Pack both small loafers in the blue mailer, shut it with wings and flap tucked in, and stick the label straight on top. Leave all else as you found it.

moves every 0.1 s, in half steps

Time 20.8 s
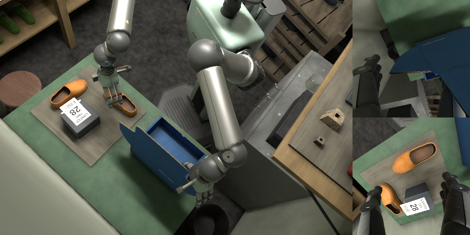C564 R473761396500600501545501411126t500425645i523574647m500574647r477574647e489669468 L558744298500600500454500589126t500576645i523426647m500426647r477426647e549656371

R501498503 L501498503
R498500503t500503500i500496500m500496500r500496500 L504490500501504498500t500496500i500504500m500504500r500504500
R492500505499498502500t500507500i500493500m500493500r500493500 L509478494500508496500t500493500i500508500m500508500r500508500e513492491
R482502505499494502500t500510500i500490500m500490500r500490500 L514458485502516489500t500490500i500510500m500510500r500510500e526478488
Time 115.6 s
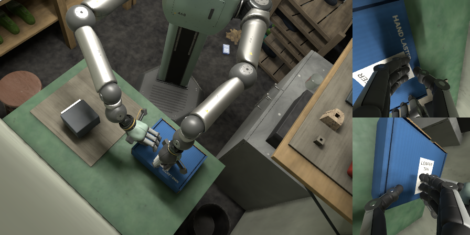C564 R520774342560577478572436475036t500472645i523526647m500526646r477526646e449697428 L530775322477596486416473452008t500514645i523487647m500488647r477487646e596699386

R499464502t500489502 L500470500t500511500i500482501m500485499r500490500e499476497
R500444507 L504450505501500503500t500512500i500480500m500488500r500489500e507458500
R504438524t500503499 L521444519i500493499m500494500e540454493
R503446543t500508498 L542456531t500505500i500501498e571462489
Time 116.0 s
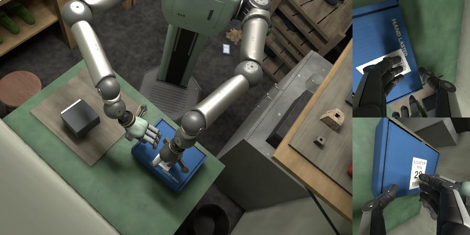C564 R519765344560577478572436474045t500463647i523526647m500526646r477526646e447692430 L531767322476596486417472452034t500525645i523469648m500474647r477476646e601691385

R504454557t500509498 L556466536i500505499e582468491
R503458566 L559472538e579470496
R501462569 L559474541e578478500
R500464567t500502500 L559474541e571474505
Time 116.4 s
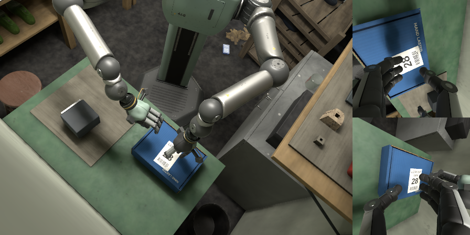C564 R520755357560577478572436474037t500471645i523526647m500526646r477526646e438688440 L543761331476596486417472452036t500527645i523473647m500474646r477474647e621684384

R501470553 L559472541500500500500e567468510
R502480534 L559472541e568476513
R504492517 L558476540e565488513
R501498506 L557478537e559482516
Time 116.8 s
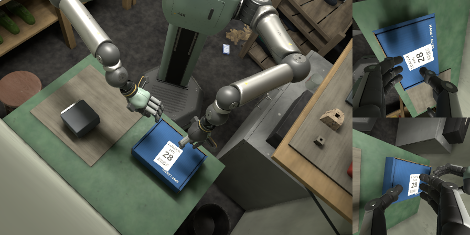C564 R520751366560577478572436474036t500472645i523526647m500526646r477526646e434687445 L556755340476596486417472452036t500527645i523474647m500474646r477474647e637679387

L544480528e541474517
L529486521e523480512
R501498503 L514492511
hold
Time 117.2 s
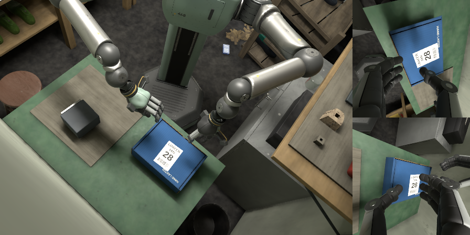C564 R519751366561577478572436474036t500472645i523526647m500526646r477526646e434687445 L563752344476596486417472452036t500527645i523474647m500474646r477474647e645675390

hold
hold
hold
R501498503
L500498504
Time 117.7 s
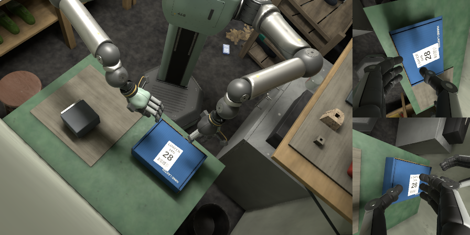C564 R520751366561577478572436474036t500472645i523526647m500526646r477526646e434687445 L563752344476596487417473452036t500527645i523474647m500474646r477474647e644675390

R500498504
hold
R501498503
hold
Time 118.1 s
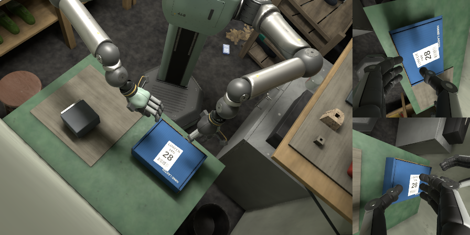C564 R519751366561577478572436474036t500472645i523526647m500526646r477526646e434687445 L563752344476596487417473452036t500527645i523474647m500474646r477474647e644675390

hold
hold
hold
hold
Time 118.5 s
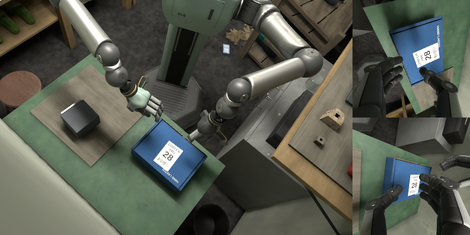C564 R519751366561577478572436474036t500472645i523526647m500526646r477526646e434687445 L563752344476596487417473452036t500527645i523474647m500474646r477474647e644675390

hold
